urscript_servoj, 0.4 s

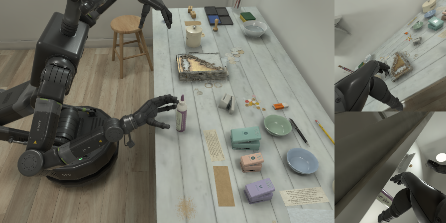R joints 4 58 27 127 48 -5 -82, 587 -397 817, 91 -34 26, 35 94 0, 96, tips 15 -12 123, 21 104 125, 4 106 126, -13 107 122, -28 104 102. L joints 153 6 -74 81 -93 106 -106, 536 -51 989, 0 0 -100, -100 0 0, 96, tips 15 12 123, 21 -106 124, 4 -106 125, -13 -107 122, -28 -104 102. Torso joints 31. Camera 536 -1036 1503, 4 69 -72, 100 -5 0
servoj([0.0636, 1.0108, 0.4707, 2.2132, 0.8436, -0.0919, -1.4293]) # right
rq_move(0) # right
set_thumb([0.015, -0.012, 0.123]) # right
set_index([0.021, 0.104, 0.125]) # right
set_middle([0.004, 0.106, 0.126]) # right
set_ring([-0.013, 0.107, 0.122]) # right
set_little([-0.028, 0.104, 0.102]) # right
servoj([2.6745, 0.1118, -1.2902, 1.4086, -1.6265, 1.8438, -1.8516]) # left
rq_move(0) # left
set_thumb([0.015, 0.012, 0.123]) # left
set_index([0.021, -0.106, 0.124]) # left
set_middle([0.004, -0.106, 0.125]) # left
set_ring([-0.013, -0.107, 0.122]) # left
set_little([-0.028, -0.104, 0.102]) # left
set_torso([0.031])

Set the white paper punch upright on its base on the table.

servoj([0.3198, 0.7280, 0.3661, 2.4303, 0.6645, -0.4473, -1.3615]) # right
set_index([0.021, 0.105, 0.125]) # right
set_middle([0.004, 0.106, 0.125]) # right
set_little([-0.028, 0.105, 0.102]) # right
servoj([2.6744, 0.1116, -1.2907, 1.4070, -1.6272, 1.8434, -1.8530]) # left
